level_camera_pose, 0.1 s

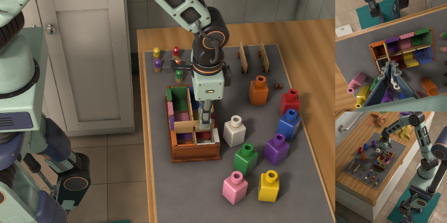R 84 946 790, 2 100 0, -8 0 100, 3. Base. Camera 1037, 0 76 65, 100 0 0
R521736447502600500492500600003 B500500500

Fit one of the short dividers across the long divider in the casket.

R521737447501600500492500600000
